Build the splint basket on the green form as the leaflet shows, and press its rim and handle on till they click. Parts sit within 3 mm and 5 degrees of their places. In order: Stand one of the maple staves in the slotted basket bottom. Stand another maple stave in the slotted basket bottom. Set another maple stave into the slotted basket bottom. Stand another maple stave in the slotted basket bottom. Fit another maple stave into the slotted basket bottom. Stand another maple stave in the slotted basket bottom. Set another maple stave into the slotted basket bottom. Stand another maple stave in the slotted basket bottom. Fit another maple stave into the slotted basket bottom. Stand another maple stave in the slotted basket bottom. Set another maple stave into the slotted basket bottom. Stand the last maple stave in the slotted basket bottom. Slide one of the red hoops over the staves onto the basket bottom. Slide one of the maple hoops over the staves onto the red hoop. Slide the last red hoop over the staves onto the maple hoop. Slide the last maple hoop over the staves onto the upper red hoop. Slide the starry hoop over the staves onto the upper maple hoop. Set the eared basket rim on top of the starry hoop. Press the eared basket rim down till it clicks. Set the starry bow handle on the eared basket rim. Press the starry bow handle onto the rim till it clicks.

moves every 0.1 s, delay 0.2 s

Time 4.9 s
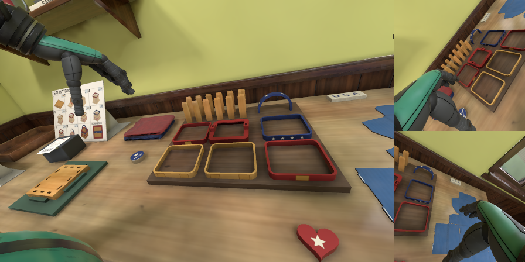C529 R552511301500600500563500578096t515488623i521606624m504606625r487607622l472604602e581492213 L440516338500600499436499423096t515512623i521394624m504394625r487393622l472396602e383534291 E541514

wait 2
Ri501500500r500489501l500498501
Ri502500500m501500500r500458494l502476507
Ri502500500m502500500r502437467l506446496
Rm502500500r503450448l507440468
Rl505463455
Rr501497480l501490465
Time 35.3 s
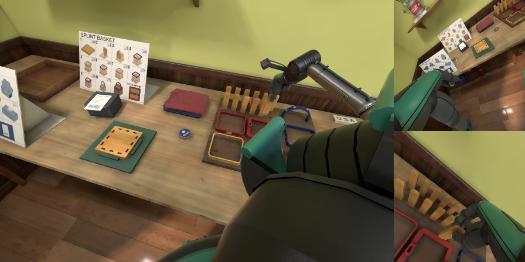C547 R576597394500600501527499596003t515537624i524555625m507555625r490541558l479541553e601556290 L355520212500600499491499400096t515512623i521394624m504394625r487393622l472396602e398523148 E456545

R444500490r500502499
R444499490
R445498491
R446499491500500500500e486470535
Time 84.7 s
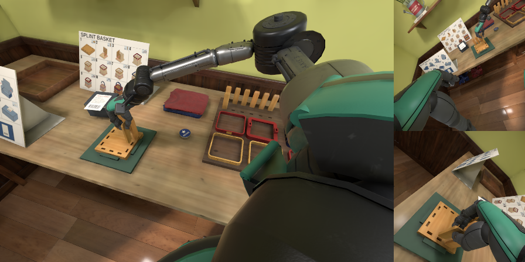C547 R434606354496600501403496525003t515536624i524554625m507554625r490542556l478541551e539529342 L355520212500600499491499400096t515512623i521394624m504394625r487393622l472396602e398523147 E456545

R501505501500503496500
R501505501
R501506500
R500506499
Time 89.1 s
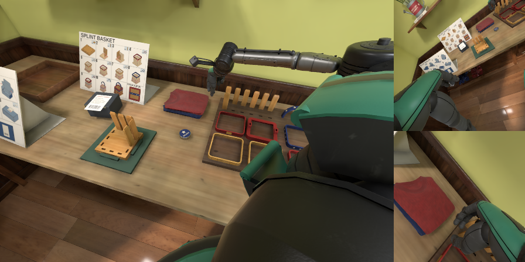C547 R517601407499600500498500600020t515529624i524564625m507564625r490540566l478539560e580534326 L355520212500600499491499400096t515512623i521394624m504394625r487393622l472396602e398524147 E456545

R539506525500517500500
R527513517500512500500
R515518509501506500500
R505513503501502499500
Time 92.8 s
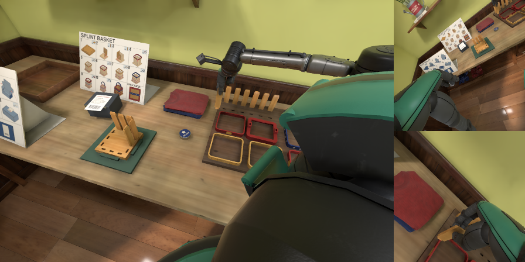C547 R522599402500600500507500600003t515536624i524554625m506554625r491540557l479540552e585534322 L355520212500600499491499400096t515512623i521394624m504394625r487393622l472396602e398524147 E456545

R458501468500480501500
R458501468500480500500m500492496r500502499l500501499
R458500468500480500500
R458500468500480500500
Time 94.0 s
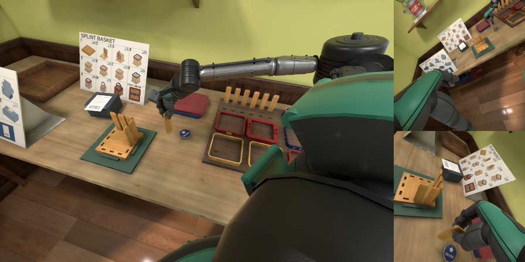C547 R469600362499600501427499569003t515536624i524554625m507554625r490543556l478542551e571534332 L355520212500600499491499400096t515512623i521394624m504394625r487393622l472396602e398524147 E456545

R458501469500480501500e466496513
R459501472500481500500e465499511
R459501477500483500500e463500509
R463506488500488501500e464501507
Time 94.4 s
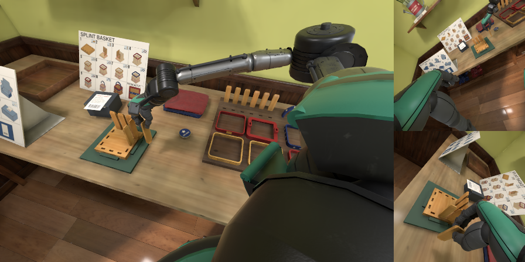C547 R452600348499600501411498545003t515536624i524554625m507554625r490543556l478542551e558531338 L355520212500600499491499400096t515512623i521394624m504394625r487393622l472396602e398523147 E456545

R469510500500494501500
R476513508500498501500
R483513509
R492510506500500500500
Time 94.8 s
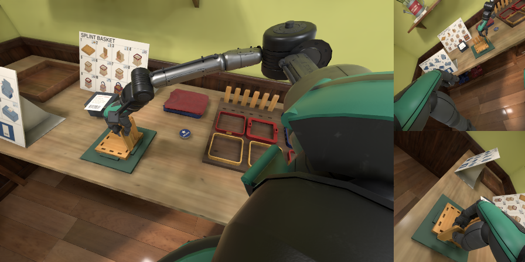C547 R437602343499600501404498528003t515536624i524554625m507554625r490543556l478542551e543532342 L355520212500600499491499400096t515512623i521394624m504394625r487393622l472396602e398524147 E456545

hold
hold
hold
hold
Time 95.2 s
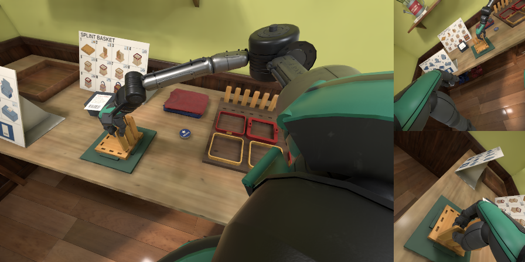C547 R432606345499600501404499528003t515536624i524554625m507554625r490543556l478542551e538534342 L355520212500600499491499400096t515512623i521394624m504394625r487393622l472396602e398523147 E456545

R501502501501500502500
R501504500503499504500
R501506500502499504500
R501506499501499502500
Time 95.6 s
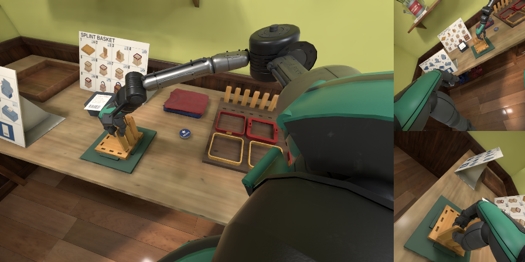C547 R432607345497600501404497528003t515536624i524554625m507554625r490543556l478542551e538534342 L355520212500600499491499400096t515512623i521394624m504394625r487393622l472396602e398523147 E456545

R501506500
R500506500
R500506500
R500505500
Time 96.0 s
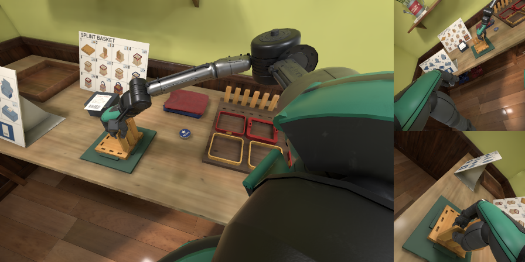C547 R432609345494600504404493527003t515536624i524554625m507554625r490543556l478542551e540536342 L355520212500600499491499400096t515512623i521394624m504394625r487393622l472396602e398523147 E456545

R500504500
hold
hold
Rt500512496i499494498m499493496
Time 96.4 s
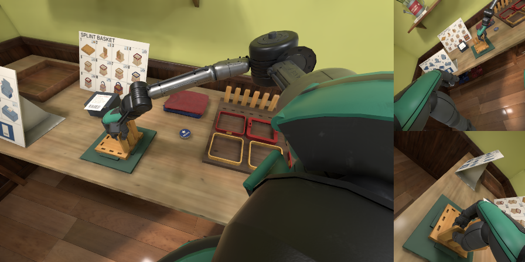C547 R432611345494600504404493527003t515536624i524554625m507554625r490543556l478542551e539537342 L355520212500600499491499400096t515512623i521394624m504394625r487393622l472396602e398523147 E456545

Rt500504499i500498499m500497499
Rt500499500i500501500m500501500
Rt500499500
Rt500499500i500502500m500502500
Rt500498500i500502500m500502500
Rt500496500i500504500m500504500
Rt500497500i500504500m500504500r500500501l500500501
Rt500499500i500504500m500505500r500500503l500498504
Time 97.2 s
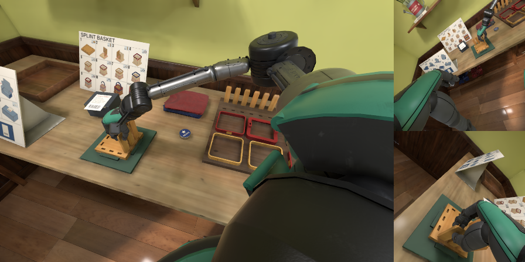C547 R432612345494600504404493527008t515534624i524557625m507557625r490543556l478542551e539537342 L355520212500600499491499400096t515512623i521394624m504394625r487393622l472396602e398523147 E456545

Rm500503500r500499504l501497504
R500499500t500499500i500503500m500503500r500498506l500499504
R500489500t500498500i500503500m500502500r500499504l500500502
R501478500r500501503l500500502
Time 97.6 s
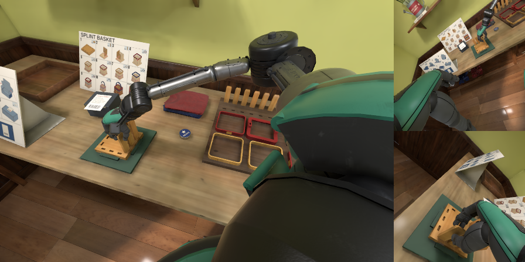C547 R432612345494600504404493527015t515531624i524561625m507562625r490542559l478540554e539537342 L355520212500600499491499400096t515512623i521394624m504394625r487393622l472396602e398523147 E456545

R510468504500503500500r500500502e515485499
R522467509500506500500r500500502l501500502e527486497
R536477516499510500500e537492494
R546492520499512500500r500500502l500500502e542498491
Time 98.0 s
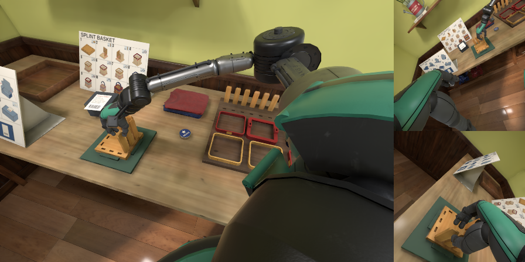C547 R434604346494600504404493528019t515530624i524564625m507564625r490542563l478539557e542534342 L355520212500600499491499400096t515512623i521394624m504394625r487393622l472396602e398524147 E456545

R550500522499513500500r500499501
R550501522499514499500r500499501
R550501522499514499500l501500501
R551501522499514499500
